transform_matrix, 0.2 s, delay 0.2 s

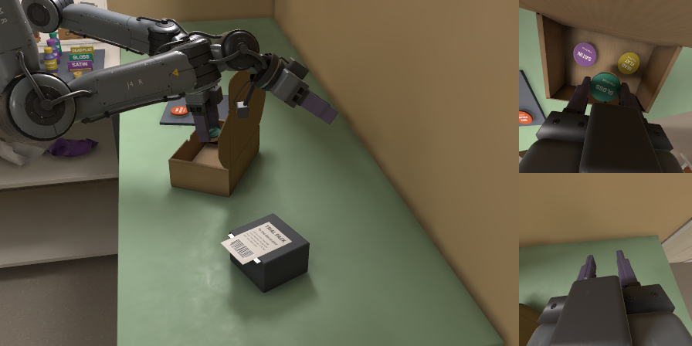R 607 -223 1152, 80 -10 -59, 0 -99 17, 40. L 417 88 964, 12 -7 -99, -48 -88 0, 54. Camera 287 -1164 1637, 17 83 -54, 98 -20 1
right matrix: 0.600 0.000 0.800 0.607 0.133 -0.986 -0.099 -0.223 0.789 0.166 -0.592 1.152; gripper: 0.040
left matrix: 0.869 -0.478 0.124 0.417 -0.474 -0.878 -0.067 0.088 0.140 -0.001 -0.990 0.964; gripper: 0.054

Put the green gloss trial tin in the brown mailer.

right matrix: 0.600 0.001 0.800 0.606 0.133 -0.986 -0.099 -0.223 0.789 0.166 -0.592 1.152
left matrix: 0.869 -0.478 0.126 0.412 -0.474 -0.878 -0.067 0.091 0.142 -0.002 -0.990 0.892; gripper: 0.040
